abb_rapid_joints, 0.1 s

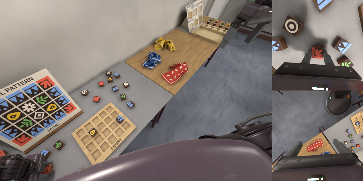R joints -4 143 -5 89 -80 53 94, 396 -499 1283, 0 0 -100, 0 100 0, 110. L joints 80 93 -127 115 -46 -18 11, 255 415 825, 0 1 -100, 100 -7 0, 39. Torso joints 813. Base. Camera 124 -20 1515, 56 -17 -81, -28 -96 0
T_ROB_R: MoveAbsJ [-3.5,143.1,-4.8,89.4,-80.1,53.1,93.7], vmax, fine, tool0;
T_ROB_R: g_MoveTo 110.0;
T_ROB_L: MoveAbsJ [80.4,92.7,-127.1,114.6,-45.9,-17.6,10.6], vmax, fine, tool0;
T_ROB_L: g_MoveTo 39.1;
Set_torso [813.5];
Set_base [0.0,0.0,0.0];

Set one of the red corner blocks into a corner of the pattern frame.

T_ROB_R: MoveAbsJ [-3.6,143.1,-4.8,89.3,-80.1,53.1,93.7], vmax, fine, tool0;
T_ROB_L: MoveAbsJ [80.4,92.7,-127.0,114.6,-46.0,-17.6,10.5], vmax, fine, tool0;
T_ROB_L: g_MoveTo 28.8;
Set_base [0.0,-0.1,0.0];
